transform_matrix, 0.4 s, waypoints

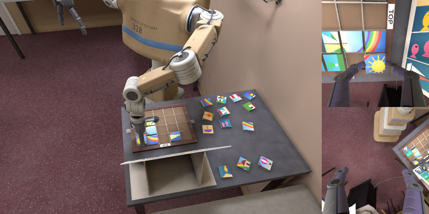R 352 -211 434, 0 0 -100, 0 100 0, 126, tips 0 -74 146, 0 74 147. L 450 206 44, 2 3 -100, 68 73 3, 45, tips 0 31 146, 0 -31 146. Base. Camera 817 585 860, -53 -38 -75, -57 82 -1
right matrix: -1.000 0.000 -0.001 0.352 0.000 1.000 0.001 -0.211 0.001 0.001 -1.000 0.434; gripper: 0.126; thumb: 0.000 -0.074 0.146; index: 0.000 0.074 0.147
left matrix: -0.729 0.685 0.018 0.450 0.685 0.728 0.029 0.206 0.007 0.034 -0.999 0.044; gripper: 0.045; thumb: 0.000 0.031 0.146; index: 0.000 -0.031 0.146
base: 0.000 0.000 0.000

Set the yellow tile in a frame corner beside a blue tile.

right matrix: -1.000 0.000 -0.001 0.352 0.000 1.000 0.002 -0.211 0.001 0.002 -1.000 0.434
left matrix: -0.705 0.708 0.028 0.454 0.709 0.705 0.026 0.202 -0.001 0.038 -0.999 0.043; gripper: 0.031; thumb: 0.000 0.019 0.143; index: 0.000 -0.013 0.142
